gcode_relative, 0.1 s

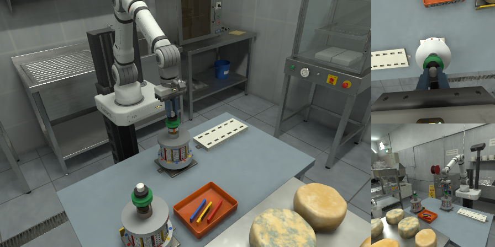R 549 -62 262, -1 1 -100, -5 -100 -1, 19. Base. Camera 1273 -574 777, -66 52 -54, 64 77 -4

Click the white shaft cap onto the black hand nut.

G91 G1 X0.9 Y-0.2 Z-1.8 A0.0 B0.0 C0.0 S0.0
